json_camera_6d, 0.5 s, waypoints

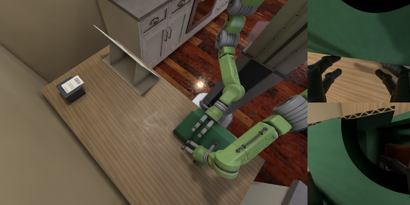R 219 146 695, -62 77 18, 38 9 92, 90, tips 18 -53 146, 18 53 146, -18 52 147, -18 -53 146. L 198 265 728, -23 20 95, 66 75 0, 75, tips 18 46 147, 18 -46 146, -18 -46 147, -18 46 147. Base. Camera 1625, 2 -41 -91
{"right": {"position": [0.219, 0.146, 0.695], "rotation": [-0.690, -0.636, 0.347, 0.380, 0.089, 0.921], "gripper": 0.090, "thumb": [0.018, -0.053, 0.146], "index": [0.018, 0.053, 0.146], "middle": [-0.018, 0.052, 0.147], "ring": [-0.018, -0.053, 0.146]}, "left": {"position": [0.198, 0.265, 0.728], "rotation": [0.716, -0.631, 0.299, 0.660, 0.751, 0.003], "gripper": 0.075, "thumb": [0.018, 0.046, 0.147], "index": [0.018, -0.046, 0.146], "middle": [-0.018, -0.046, 0.147], "ring": [-0.018, 0.046, 0.147]}, "base": [0.000, 0.000, 0.000]}

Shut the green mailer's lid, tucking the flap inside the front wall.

{"right": {"position": [0.230, 0.136, 0.699], "rotation": [-0.687, -0.637, 0.349, 0.433, 0.027, 0.901], "gripper": 0.089, "thumb": [0.018, -0.052, 0.146], "index": [0.018, 0.052, 0.146], "middle": [-0.018, 0.053, 0.147], "ring": [-0.018, -0.053, 0.146]}, "left": {"position": [0.199, 0.264, 0.728], "rotation": [0.718, -0.629, 0.298, 0.659, 0.752, 0.002], "gripper": 0.077, "thumb": [0.018, 0.046, 0.147], "index": [0.018, -0.047, 0.146], "middle": [-0.018, -0.046, 0.147], "ring": [-0.018, 0.046, 0.147]}, "base": [0.000, 0.000, 0.000]}
